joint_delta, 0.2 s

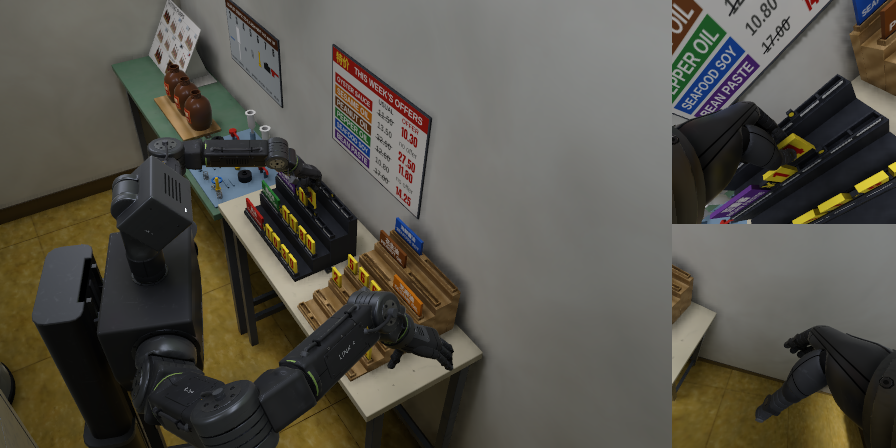R joints -29 134 41 109 97 -56 53, 528 -226 406, 0 0 -100, 100 0 0, 81, tips 13 -10 103, 18 89 104, 3 90 105, -11 90 102, -24 88 86. L joints 117 99 -122 102 65 -53 33, 446 548 197, 2 0 -100, -93 -36 -1, 0, tips 12 -30 104, 13 -47 105, 5 -37 58, -8 -35 52, -18 -33 47. Torso joints 742. Base. Camera 251 -849 1344, 14 73 -67, 98 -19 0

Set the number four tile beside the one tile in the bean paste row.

L483498482481494539499500t501497500i500504499m500500500r500500500l500500501 B500500500
